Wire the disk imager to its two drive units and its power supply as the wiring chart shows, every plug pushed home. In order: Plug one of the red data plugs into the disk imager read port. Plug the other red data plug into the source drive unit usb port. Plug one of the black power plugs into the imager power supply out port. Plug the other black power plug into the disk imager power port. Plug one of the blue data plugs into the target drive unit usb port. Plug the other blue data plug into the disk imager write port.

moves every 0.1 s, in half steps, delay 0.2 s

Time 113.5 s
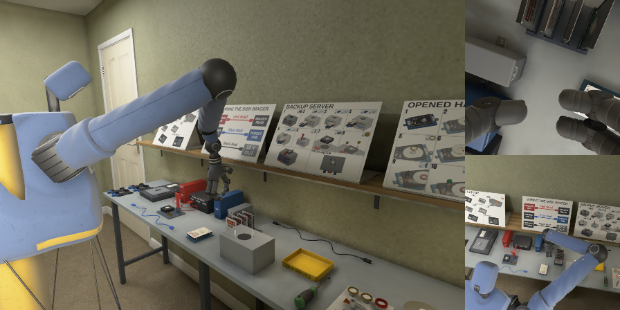C510 R484611563510599511452515414029t500474658i515525660m485525660e485480456

R571498425497456488500e501552398
R573500423497456488500e499562398
R574502427497456486500e490544409
R576502427497456484500e486546411
R576500429497456484500e486556411
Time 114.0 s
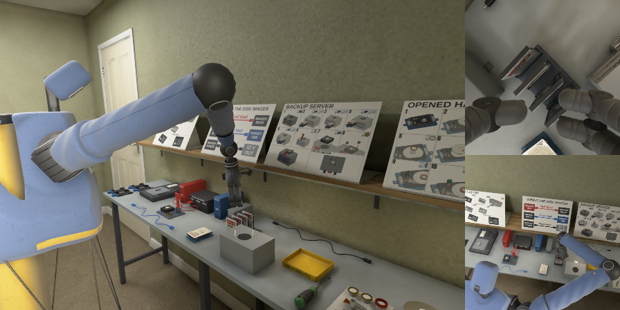C510 R505611542514598514494515401029t500474658i515525660m485525660e484488429

R576504429499454484500e480548417
R578512435500456480500e479552422
R581522444502458476500e483572429
R581542466505464471500
R577558491511470467500
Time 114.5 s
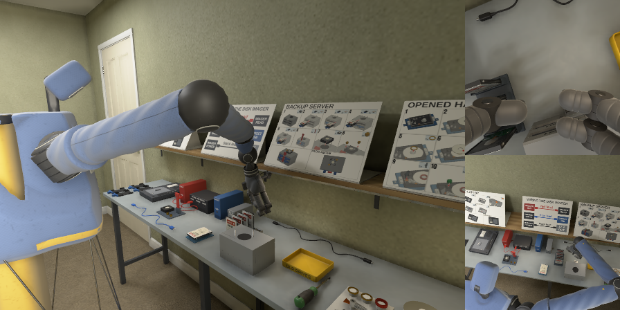C510 R527613522521596521538511408029t500474658i515525660m485525660e479501405

R572566513515478464500
R565564530517484466500
R562554542517490468500e510550503
R561546549518494472500
R561538555518498476500
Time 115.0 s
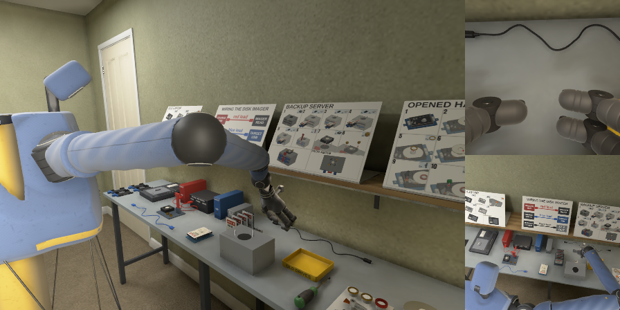C510 R550629521538585536563504423029t500474658i515525660m485525660e478518396

R559530557518500480500
R554524557516500482500
R549520552515500485500
R538514543513500489500
R523508532509500491500e515518529
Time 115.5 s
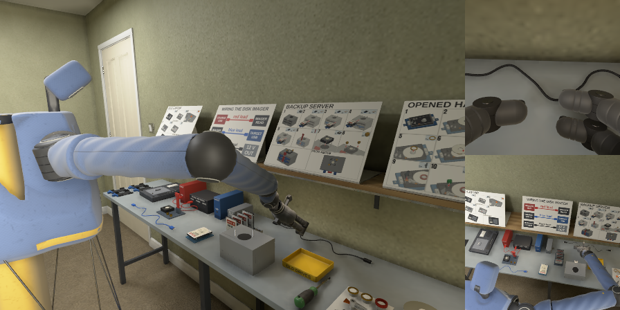C510 R568640535552571548566502425029t500474658i515525660m485525660e483529404

R508502517e507510515
R499496510
hold
hold
hold
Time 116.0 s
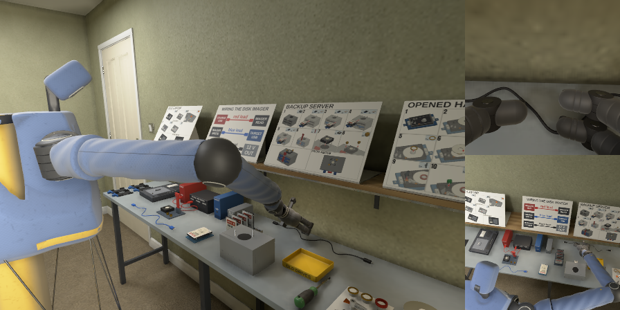C510 R574643542556564552566503425029t500474658i515525660m485525660e486532409

hold
R496496504
R496494504
hold
hold
hold
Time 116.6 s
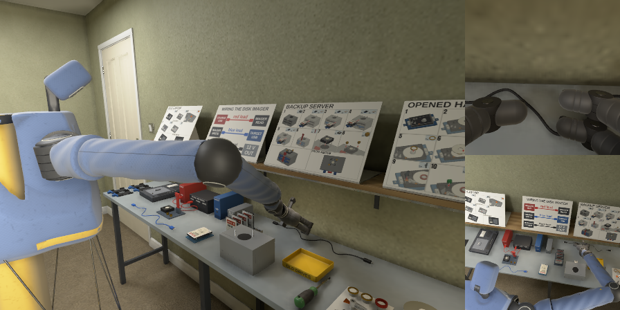C510 R574643543556564552566503425029t500474658i515525660m485525660e486533409

R505508510504500496500
R512520519505500493500
R512524517
R505524512
R503518506498500500500
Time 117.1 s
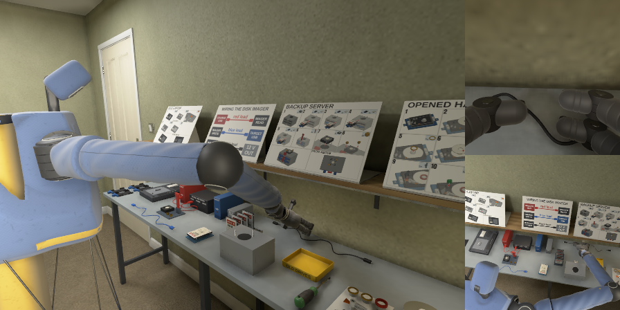C510 R576646545558562554566503425029t500474658i515525660m485525660e487535411

R498516502496500502500
hold
R498500500
hold
hold
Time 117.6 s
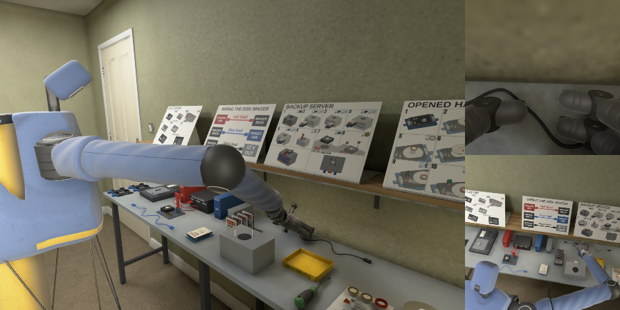C510 R577651546557563553566502425029t500474658i515525660m485525660e488537415

R483498488495500507500
R466498475487500513500
R452500464482498518500e498468496
R446500459476498522500
R442502457474498524500
R442502455474496524500
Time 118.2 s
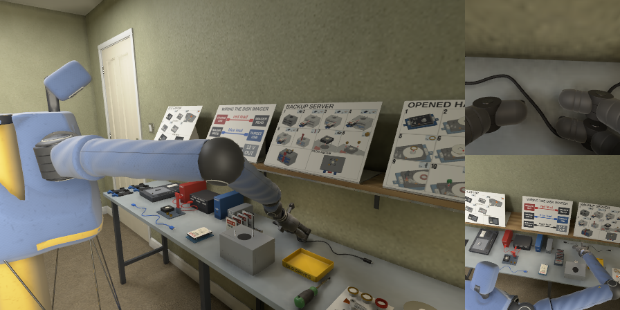C510 R569651540550573546567501426029t500474658i515525660m485525660e488533413

R441502453472496527500
R444502455472496527500
R446504457472496527500e509466531
R448504457474496526500e512468539
R457502466478496522500e511480535
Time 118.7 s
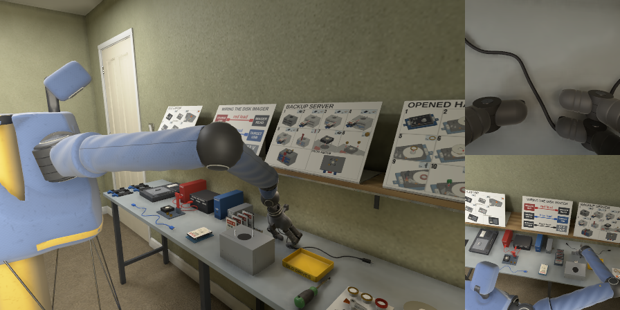C510 R554653526530591528569499428029t500474658i515525660m485524659e487523414

R470502477483496516500e509488527
R483500488491498509500m500502502e506496518
hold
hold
hold
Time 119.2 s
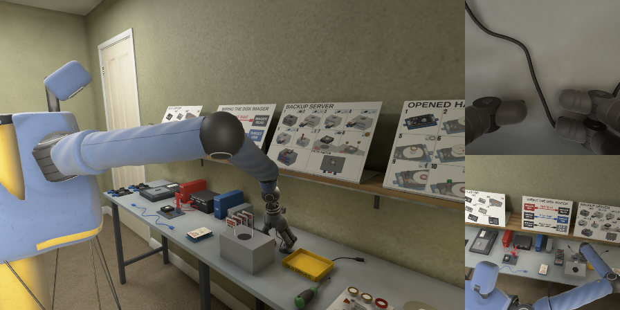C510 R545653519516597515572499430029t500474658i515525660m485524660e488517419

hold
R485500491494498505500
R474502482491496509500
R470502481489494511500
R470502479489492513500
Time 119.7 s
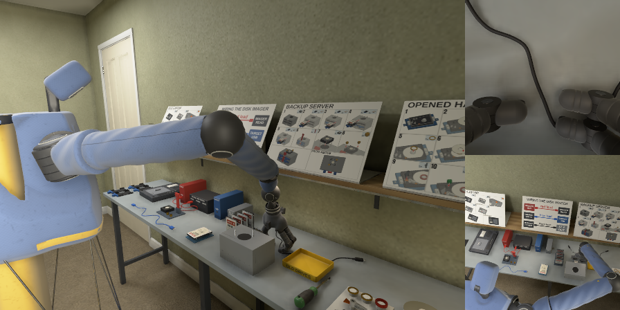C510 R543654517514598512572498431029t500474658i515525660m485525660e489517421

R472504480489494511500m500502501
R476504484491496509500
R485502491495498507500
Rm500502502
hold
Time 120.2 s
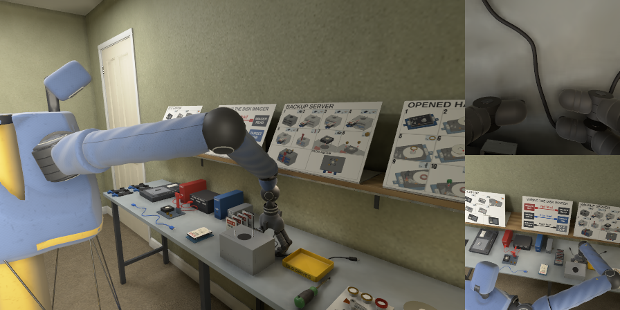C510 R537654512504600503576499435029t500474658i515525660m485525659e490515424

Rt500504500i500496500m500498502
Rt500505500i500495500m500496501
Ri500495500m500495500
Rt500503500i500495500m500495500
Rt500503500i500495500m500496500
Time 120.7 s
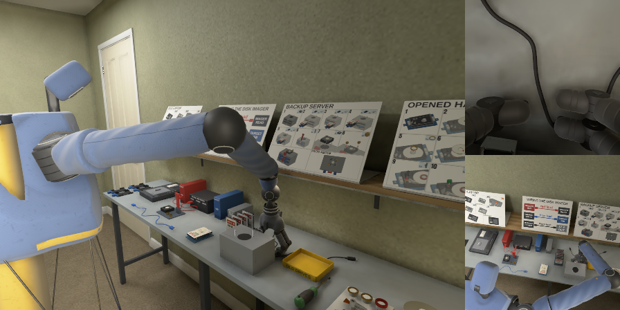C510 R537654511503600503576499435022t500477658i515521660m485522660e490515424

Ri500495500m500496501
Rt500503500i500495500m500496501
Rt500503500i500495500m500496501
Rt500504500i500495500m500496501
Rt500504500i500495500m500496501
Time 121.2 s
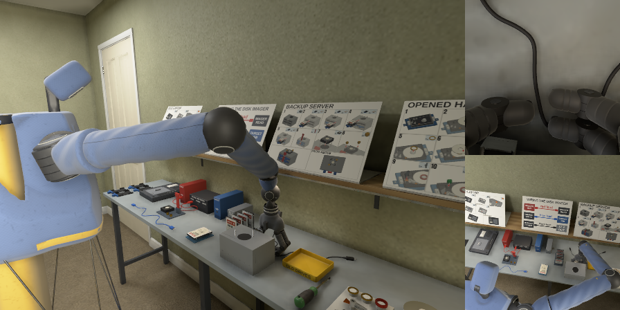C510 R537654511503600503576499435011t500481658i515514660m485516659e490515424

Rt500504500i500495500m500496501
Rt500504500i500495500m500496500
Rt500504500i500495500m500495500
Rt500504500i500495500
Rt500504500m500496501
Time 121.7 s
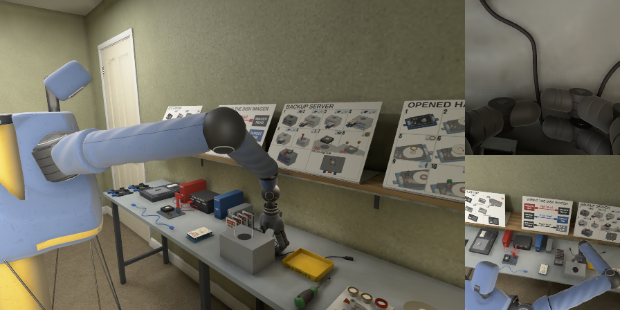C510 R537654511503600503576499435000t500487659i515507660m485511659e490515424

Rt500504500m500496501
Rt500500499m500495500
Rt500500499m500499500
Rt500503498i500496498m500498499
Rt500507497i500494497m500497498
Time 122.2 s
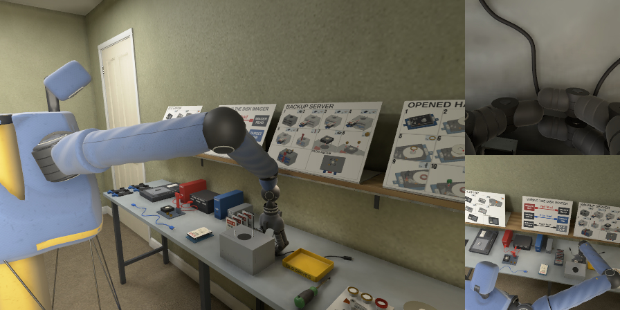C510 R537654511503600503576499435000t500489659i515504661m485506660e490515424

Rt500509496i500493496m500495497
hold
hold
hold
R498490502
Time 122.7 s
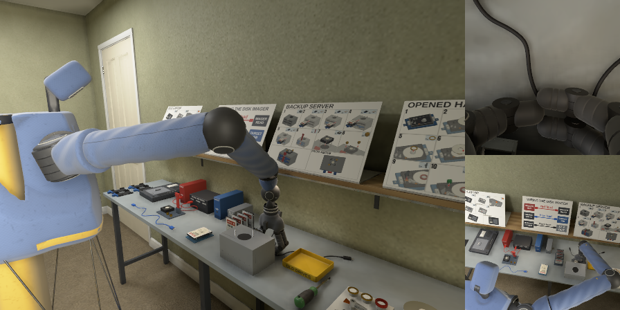C510 R537654511503600503576499435000t500490659i515504661m485506660e490515424

R498480502
R498468504502500498500t500507495
R499458506504502496500
R497452508506502495500
R497448510505504493500e488478479
R497444510507504493500
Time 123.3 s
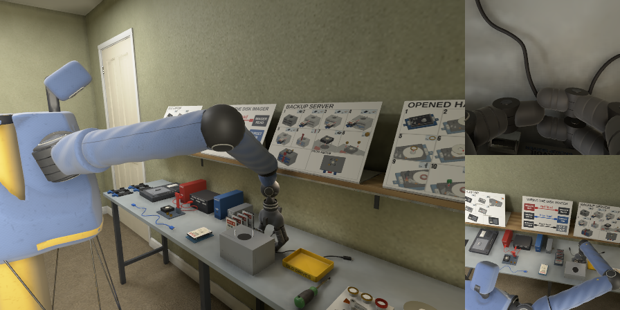C510 R537649512505600504576499435000t500490659i515504661m485506660e488512422

R495442513507504493500
R493440513507504491500
R493436515509504491500
R491438515509504491500
R491438515509506491500
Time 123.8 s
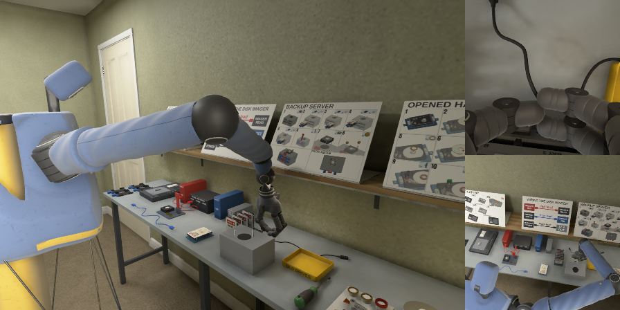C510 R536634515512599511573499432000t500490659i515504661m485506659e484506414

R491448513507504493500
R493464509506502495500e490492483
R497478506
R496492502502500498500
hold
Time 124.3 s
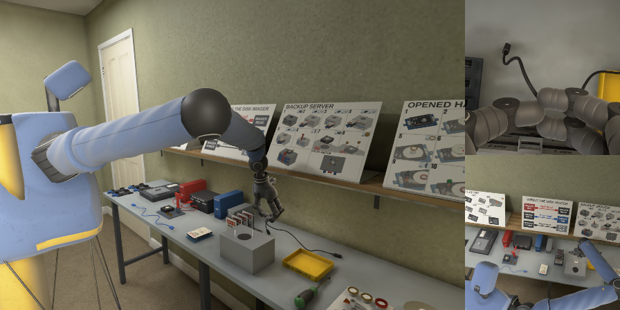C510 R535620519519596518570499429000t500491659i515504661m485505659e480503407

hold
hold
hold
hold
R498498500
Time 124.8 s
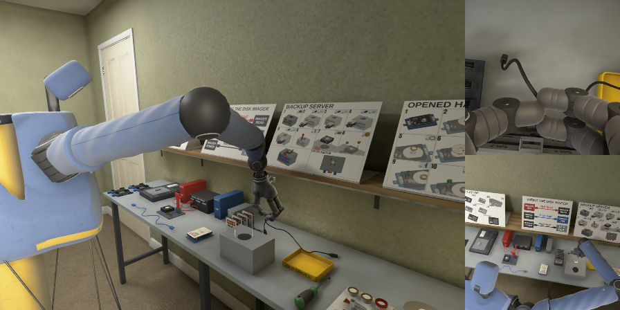C510 R535619519520596519570499429000t500491659i515504661m485505659e480503406

hold
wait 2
R499482492
R504468482502502498500
R508454475504502498500
R511446469504502496500
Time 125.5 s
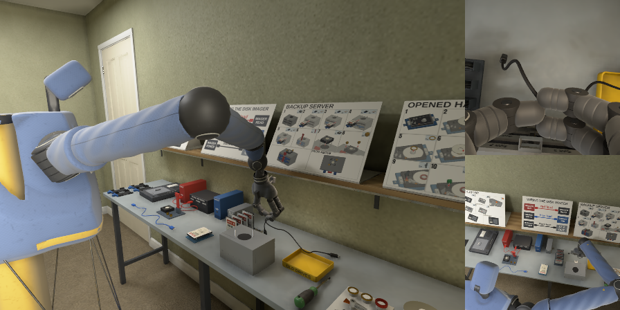C510 R535618518520596519570499429000t500491659i515504661m485505659e479503405

R513440465504502496500
R515436464504502498500e472492460
R513432465504502498500e473488464
R511430469504502496500
R508428475
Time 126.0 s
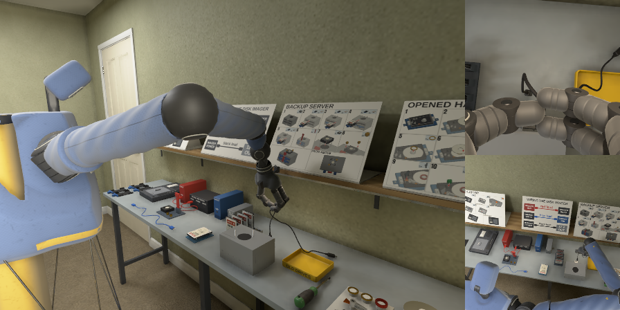C510 R539604509524595523569500428000t500491659i515504661m485505659e472501394

R506426477500502498500
R503424486
R499422492e487476495
R499420492500500500500e488472499
R497420492e488472499
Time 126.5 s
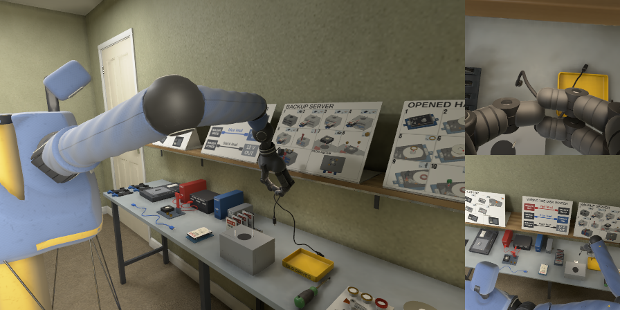C510 R542584502526593524568500427000t500491659i515504661m485505659e467498387

R495422494
R494422499
R487424507
R479424516498500500500
R468430527496500502500e494452525
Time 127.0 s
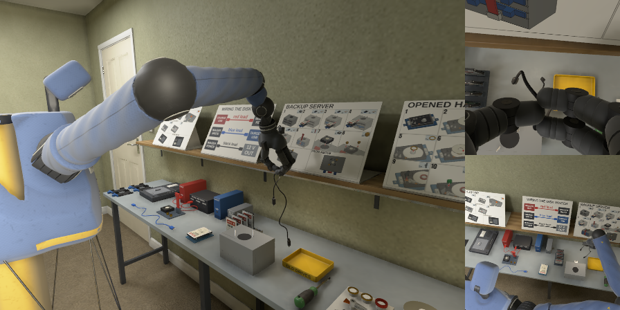C510 R542563500526593525568500427000t500491659i515504661m485505659e463490387

R461434536e487434529
R456440542e489442529
R452448547498500502500e495458531
R448456551e495458535
R449462553498500502500e487444537
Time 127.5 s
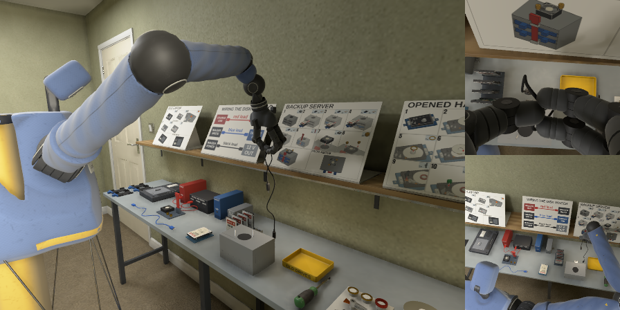C510 R534545508526594523568500426000t500491659i515504661m485505659e460475393

R445466557498500504500e490446539
R439472562498500504500e500462542
R439482562496500504500e506472544
R440488564e508476545
R440492566498498504500e508478545
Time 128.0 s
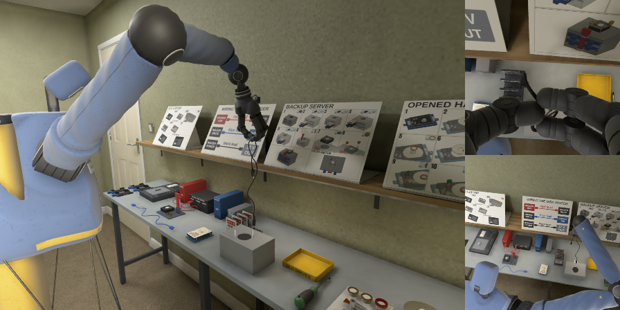C510 R519535523524595521567500426000t500491659i515504661m485505659e457461404

R438494568498498504500e509478549
R438496568498500504500e509478551
R436498568498500504500e507478554
R438500566498500504500
R440504564498500504500
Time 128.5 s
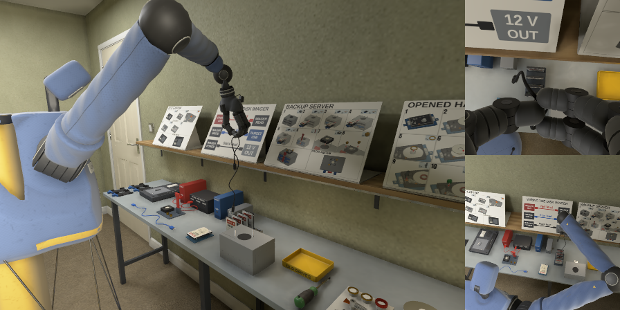C510 R502534541520596519568500426000t500491659i515504661m485505659e459452419

R441510562498500502500
R443516561498498502500
R445518559498498502500e509492553
R449522555498500504500e509494551
R449526555e513500551
